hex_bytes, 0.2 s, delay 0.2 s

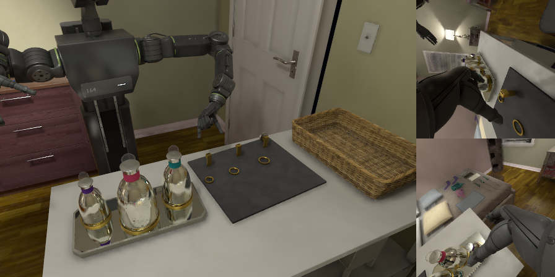R -474 297 606, 77 61 -20, -49 37 -79, 81, tips 13 -10 103, 18 89 104, 3 90 105, -11 90 102, -24 88 86. L 7 548 878, 22 80 -56, 92 2 39, 54, tips 13 6 105, 12 -85 105, 5 -36 62, -8 -33 55, -18 -33 50. Base. Camera 673, 0 55 84, 100 0 0

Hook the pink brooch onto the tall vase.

800800800800800800000800800800800800800800800800800800800800800800857A608177D87DF7E452C800800800800800800800800800800800800800800800800800800
